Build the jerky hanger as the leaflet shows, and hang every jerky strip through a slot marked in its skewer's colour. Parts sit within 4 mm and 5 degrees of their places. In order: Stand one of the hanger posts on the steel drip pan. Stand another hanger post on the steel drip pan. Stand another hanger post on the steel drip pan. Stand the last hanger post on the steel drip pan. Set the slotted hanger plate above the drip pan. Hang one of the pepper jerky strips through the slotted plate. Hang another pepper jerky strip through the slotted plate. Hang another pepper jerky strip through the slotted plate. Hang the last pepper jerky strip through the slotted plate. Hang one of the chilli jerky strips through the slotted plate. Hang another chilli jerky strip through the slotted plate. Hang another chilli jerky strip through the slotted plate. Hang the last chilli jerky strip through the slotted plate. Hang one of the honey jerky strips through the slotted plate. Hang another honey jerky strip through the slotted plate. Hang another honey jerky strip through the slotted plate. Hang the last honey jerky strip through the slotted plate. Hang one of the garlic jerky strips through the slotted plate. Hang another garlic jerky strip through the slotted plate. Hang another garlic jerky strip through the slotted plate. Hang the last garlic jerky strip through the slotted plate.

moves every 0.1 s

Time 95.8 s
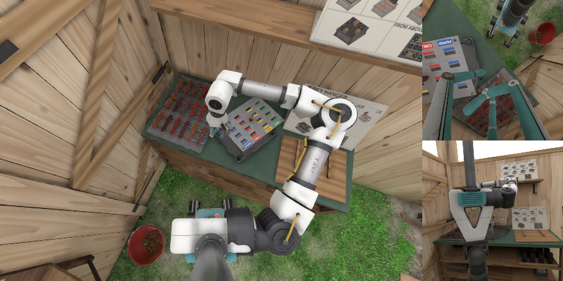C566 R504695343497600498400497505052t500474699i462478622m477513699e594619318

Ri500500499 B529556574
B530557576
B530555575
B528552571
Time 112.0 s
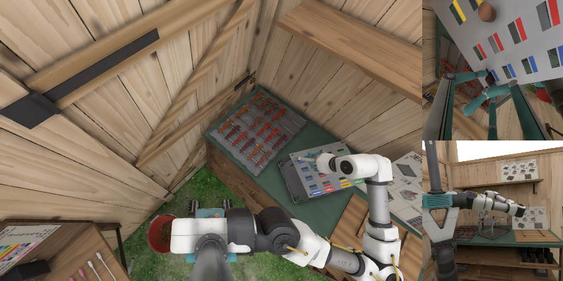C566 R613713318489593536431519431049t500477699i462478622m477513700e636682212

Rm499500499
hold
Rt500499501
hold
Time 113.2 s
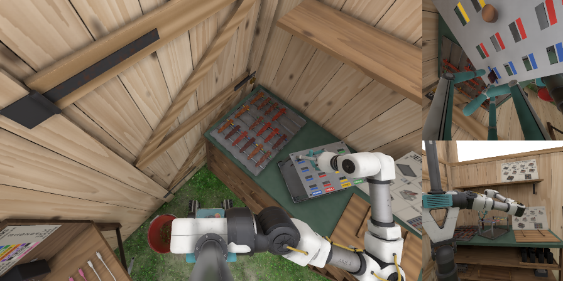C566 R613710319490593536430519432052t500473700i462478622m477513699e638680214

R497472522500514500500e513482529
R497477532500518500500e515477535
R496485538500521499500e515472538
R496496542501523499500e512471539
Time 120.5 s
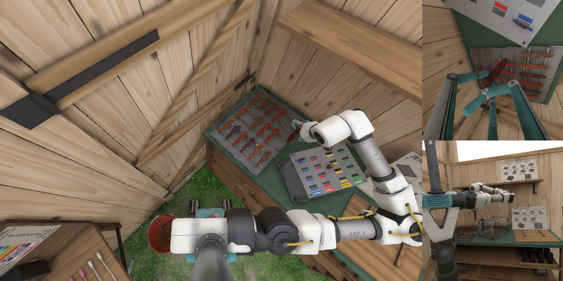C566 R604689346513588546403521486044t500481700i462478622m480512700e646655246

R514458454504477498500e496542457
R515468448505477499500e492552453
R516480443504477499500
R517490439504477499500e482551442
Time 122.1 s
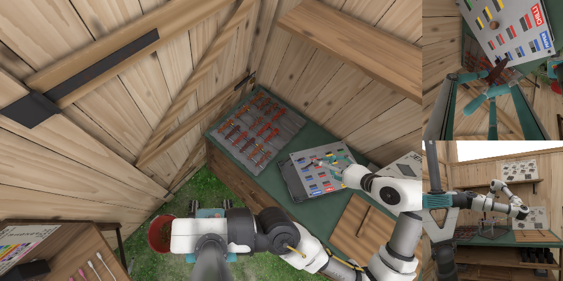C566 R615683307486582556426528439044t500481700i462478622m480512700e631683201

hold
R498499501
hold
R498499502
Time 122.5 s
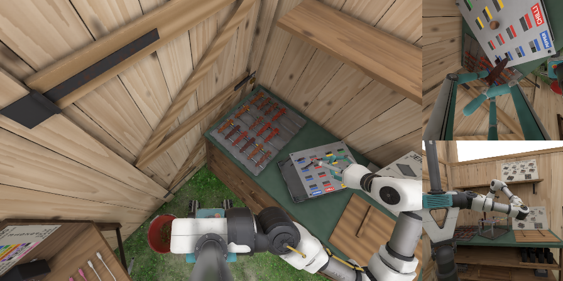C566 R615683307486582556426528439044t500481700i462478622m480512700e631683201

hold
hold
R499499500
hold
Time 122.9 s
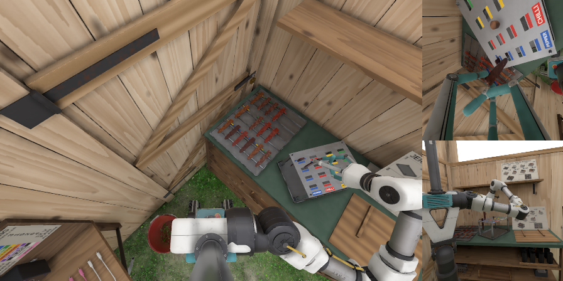C566 R615683307486582556426528439044t500481700i462478622m480512700e631683201

hold
R499500499500499499500
R500501499
R501502498500498500500
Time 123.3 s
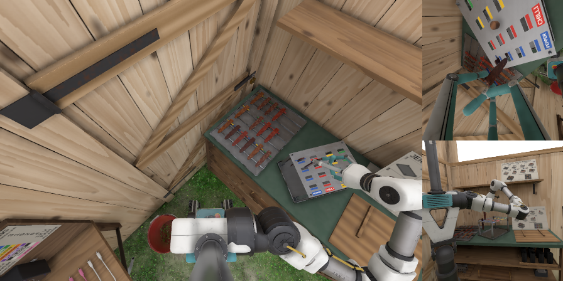C566 R615683307486582556426529439044t500481700i462478622m480512700e631683201

R501503497500498500500
R501503497500498500500
R500504498500498500500
R499505501
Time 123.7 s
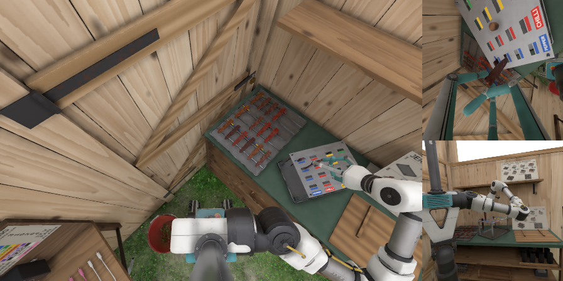C566 R616685306484582556428529437044t500481700i462478622m480512700e630684199

R499506503
R499507503
R498508501
hold
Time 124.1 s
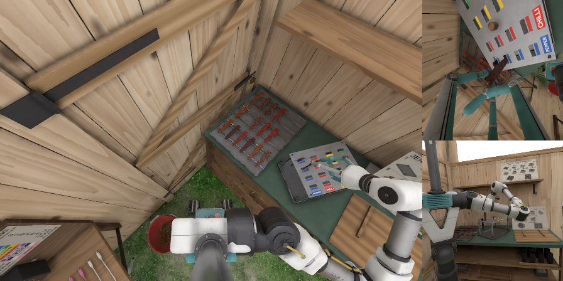C566 R616688307484582555428528437044t500481700i462478622m480512700e629685198

hold
R499500500
hold
hold
hold
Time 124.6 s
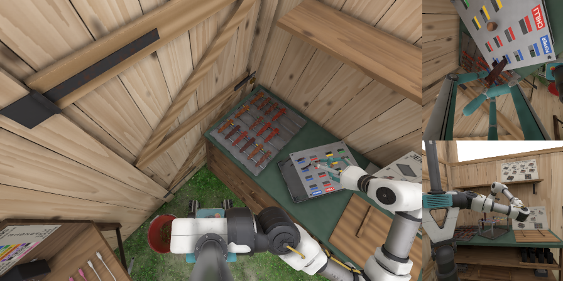C566 R616689307484582555428529437044t500481700i462478622m480512700e628685198

R498506501499500499500
R498514502497500499500e498503499
R497523504493500498500e502498502
R497528505490500498500e506492505
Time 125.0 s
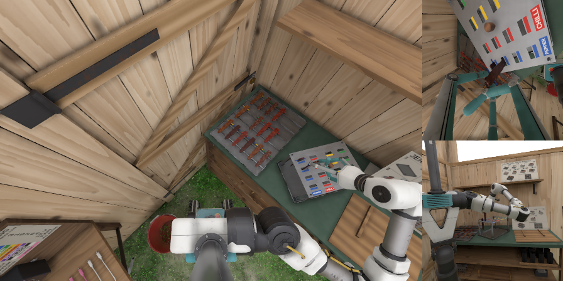C565 R616693307485583553428527436044t500481700i462478622m480512700e628686198

R497531506486500497500e512484510
R498533505485501496500e513482512
R498532503488500496500
R498530502492500497500
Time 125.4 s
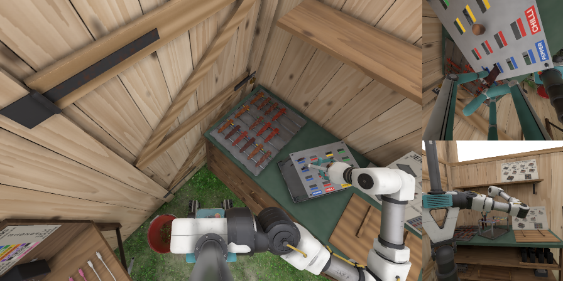C566 R616704308488591539429520432044t500481700i462478622m480512700e632680201

R498526500496500499500
R499520499
R499513499
hold
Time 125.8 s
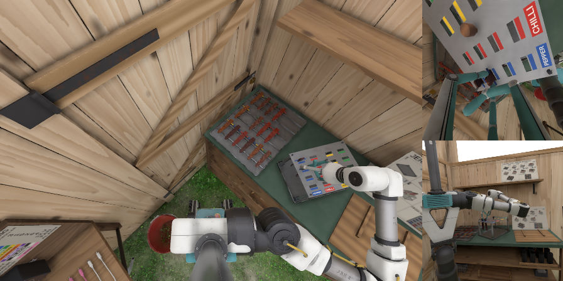C566 R616712307489593536429518432044t500481700i462478622m480512700e632679200

hold
hold
Rt500499499m498501500
hold
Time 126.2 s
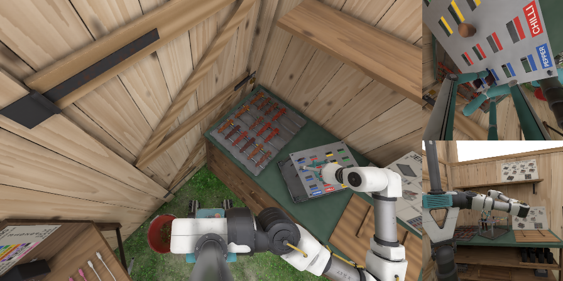C566 R615713307489593536429518432045t500481699i462478622m480512700e631679200

Rt500499500m498501500
Rt500497500
hold
Rt500497500
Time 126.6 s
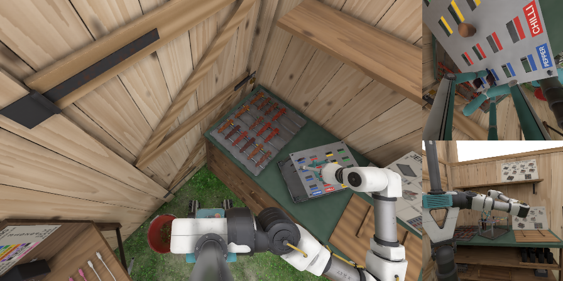C566 R615713307489593536429518432049t500478699i462478622m478514700e631679200

Rt500497500m499500499
Rt500497500
Rt500497500
hold
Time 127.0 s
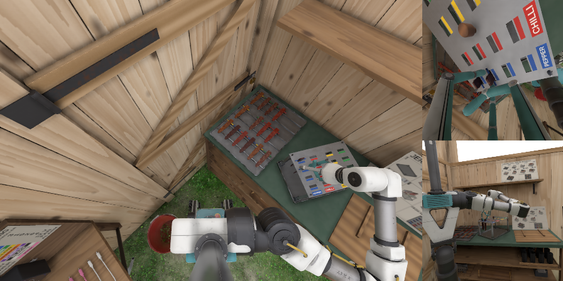C566 R615713307489593536429518432052t500474699i462478622m477514699e631679200

hold
hold
hold
hold
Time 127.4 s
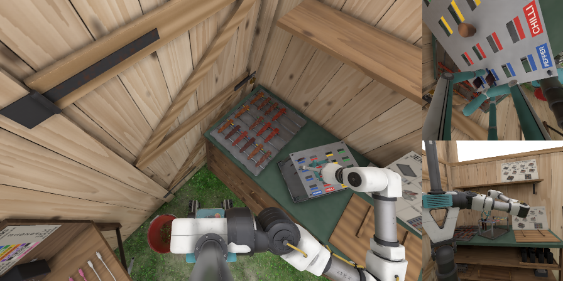C566 R615713307489593536429518432052t500473699i462478622m477514699e631679200

hold
hold
R498496500
R498492500500501500500e500503503
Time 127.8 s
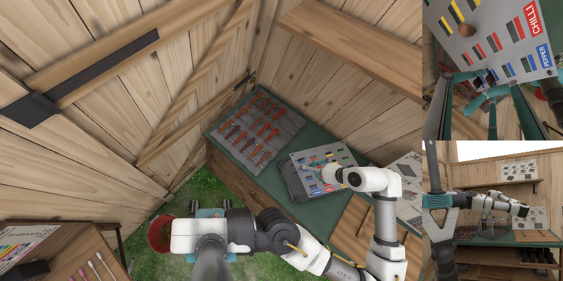C566 R615713307489593536429518432052t500473699i462478622m477514699e631679200

R495485503500503500500
R492478507499505500500
R483474515499508500500
R475472524498511500500
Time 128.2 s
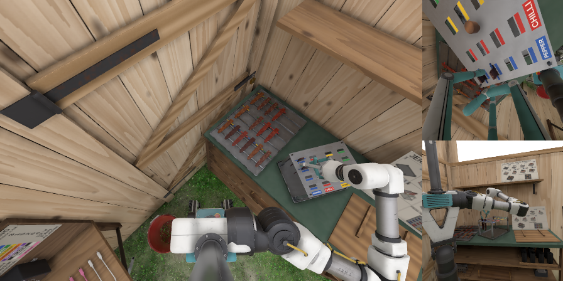C565 R613707310490593536426517435052t500473699i462478622m477514699e634678205

R466477534498514500500e526471553
R459483542498516500500e527468563
R454491547498517501500
R450497549498517501500
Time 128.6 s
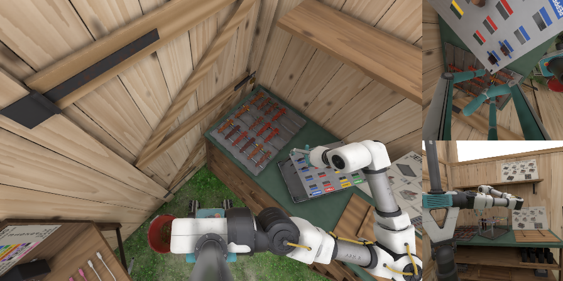C566 R602701322497594535416516449052t500473699i462478622m477514699e643666225

R449504549498518501500
R449509549498518501500
R450515548499517501500
R451519547499517501500
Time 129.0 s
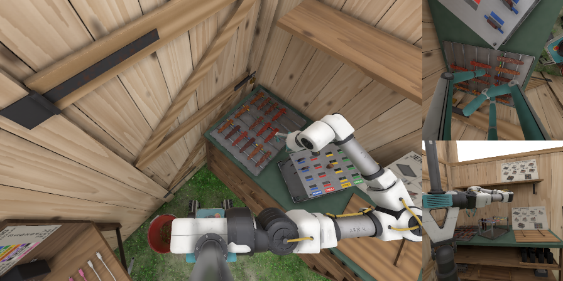C566 R588703336502595532408514464052t500473699i462478622m477514699e645652255

R452523545499516500500e481474579
R452526544499516501500e475477576
R453528543499516501500e470484573
R454530542499516501500e465491570
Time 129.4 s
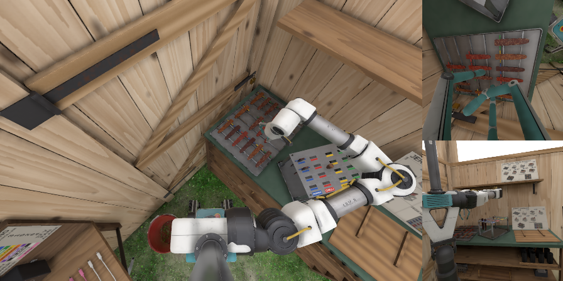C566 R571713353509595528402514485052t500473699i462478622m477514699e637643283

R454530542499515501500e462496566
R454531542499515500500
R454531542499515501500
R456532541499515500500
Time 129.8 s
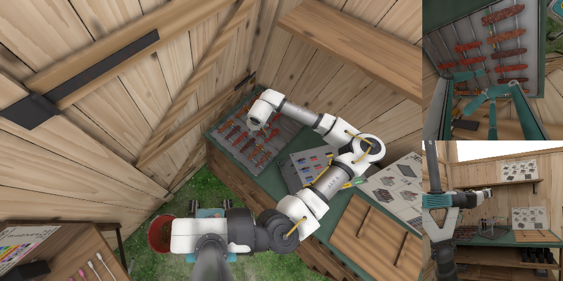C566 R556723367513596524401513502052t500473699i462478622m477514699e622642306

R460534540499515501500
R464536538499514501500
R472539532500513501500
R480539527500511500500e468519525
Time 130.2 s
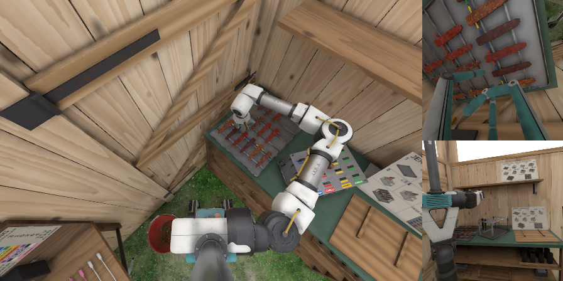C566 R544736380517597519403513519052t500473699i462478622m477514699e607647321

R489536519500509500500e478516516
R495530513500507500500
R499521507
R500514503
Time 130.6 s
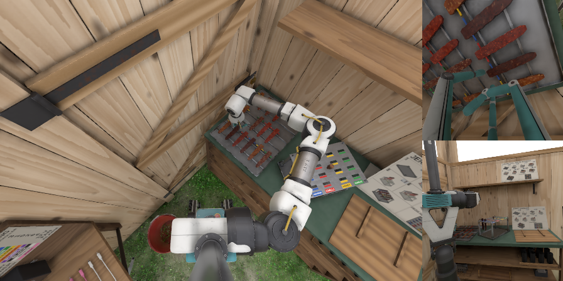C566 R542747385519597517405514528052t500473699i462478622m477514699e600652326

R500506501
hold
hold
hold
hold
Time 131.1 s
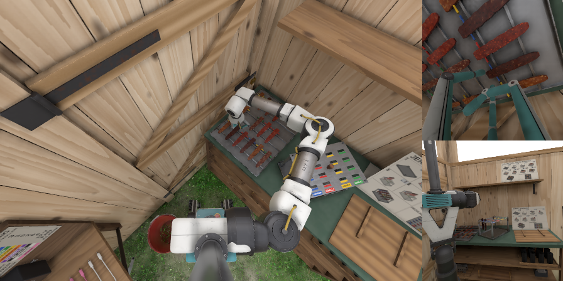C566 R542749386518597517405513528052t500473699i462478622m477514699e600653326

hold
R500499498
hold
hold
R499498498
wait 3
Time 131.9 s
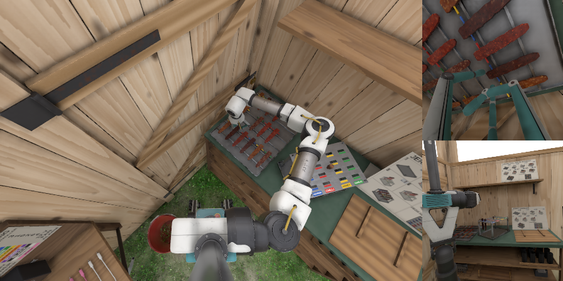C566 R543749385518597517405513528052t500473699i462478622m477514699e600653326

R498506499
R498513499501500501500
R498517499
R498515499
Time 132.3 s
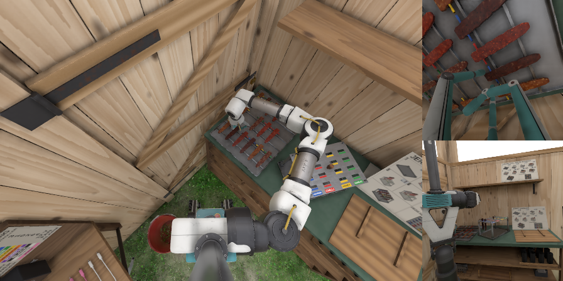C566 R542753385518597518405512528052t500473699i462478622m477514699e600655326

R498510499
hold
R499501499
hold
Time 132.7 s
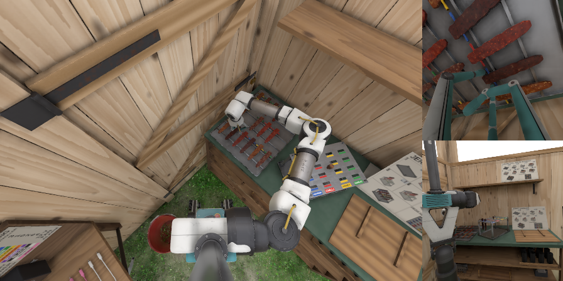C566 R542756385518597518405512528052t500473699i462478622m477514699e600657326

hold
R499499499t500501501m501499501
hold
Rm502499500
Rt500502500m503498499
Rt500502500m503498500
Rt500502500m502499500
Rt500503500m502499500
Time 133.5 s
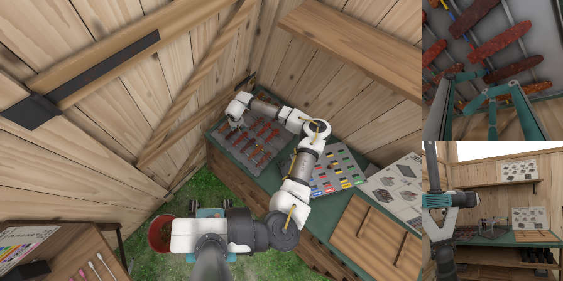C566 R542756385518597518405512528048t500476700i462478622m481511700e600657326

Rm502499500
Rt500503500
Rt500503500m502498500
Rt500504499m503497499
Rt500504499
Rt500504499m503496499
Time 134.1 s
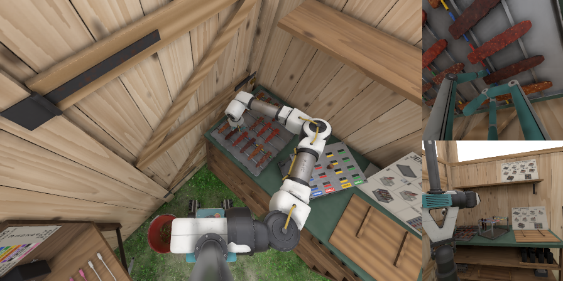C566 R542756385518597518405512528045t500479700i462478622m482511700e600657326

hold
R499497499
R498494498
R497487497
R495478495500499499500
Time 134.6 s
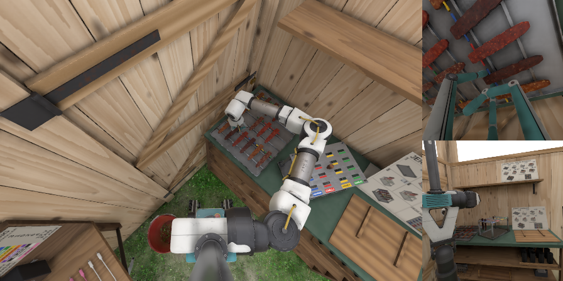C566 R542754385518597518405512528045t500479700i462478622m482511700e600656326

R492466492
R488455488500498499500
R485446483500497499500
R483442478501495499500
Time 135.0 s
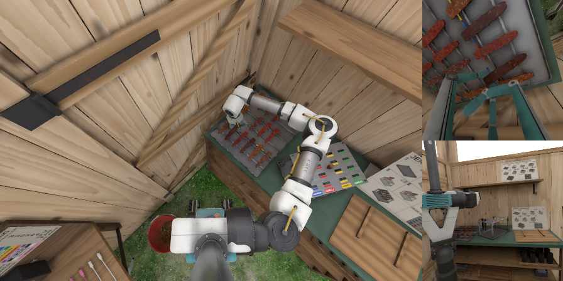C566 R539741382518597519404513526044t500480700i462478622m482511700e601650325

R485440473501493499500e507468492
R491441469501491499500
R500443465501490499500
R511447462502488499500
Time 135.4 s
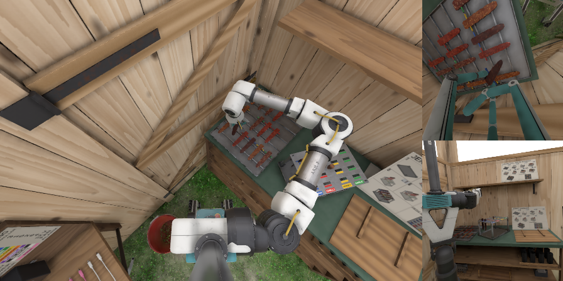C566 R536719371516596523402513516044t500480700i462478622m482511700e604639321

R522451460502487499500
R532456458502487499500
R538459458502487499500
R542462458502487499500
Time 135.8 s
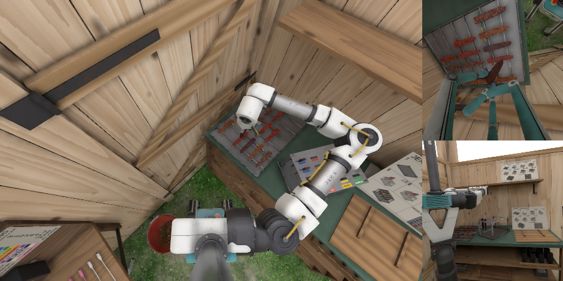C566 R545706360513595528401513502044t500480700i462478622m482510700e618634309

R543463458502487499500e548499439
R544463458502487498500
R543463459502486498500
R543463459502486498500
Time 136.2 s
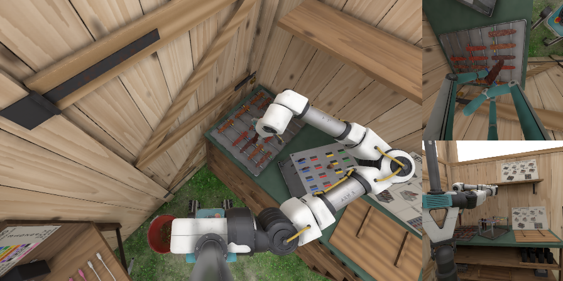C566 R561692345509594533402515485044t500480700i462478622m482511700e633634289

R544465458502486498500
R545466458503487499500
R546468457503487499500
R547472456502486499500
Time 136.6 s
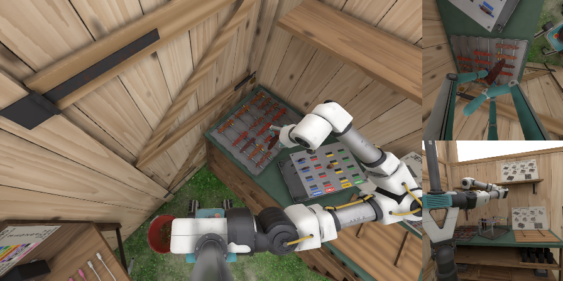C566 R576681332504592538406516470044t500480700i462478622m482511700e643643265

R548477455502486498500
R549482455502486498500
R550487454503486498500e499553427
R551492453503485498500e492553425
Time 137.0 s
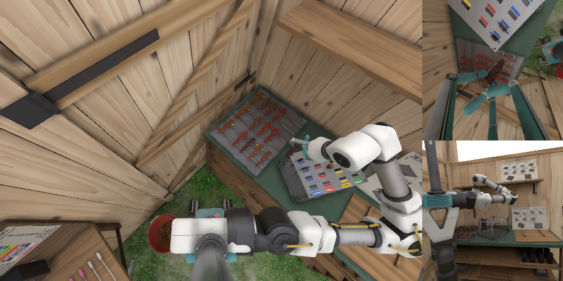C566 R593675318498591541412519456044t500480700i462478622m482511700e646657241

R551497453502485498500e486548424
R551501454502485498500e479537419
R547505456502486498500e473524418
R542509461502488498500e470516422
